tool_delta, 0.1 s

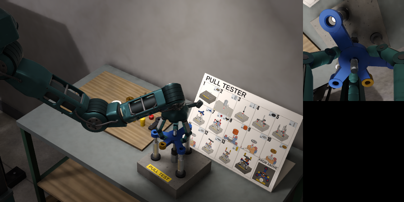R 71 1085 1213, -1 100 0, -18 0 -98, 49, tips 0 -32 151, 30 18 151, -27 15 151. Base. Camera 1271, -1 61 79, 100 1 0

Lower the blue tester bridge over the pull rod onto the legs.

R500500512500500500485t499526489i467484483m533477478 B500500500
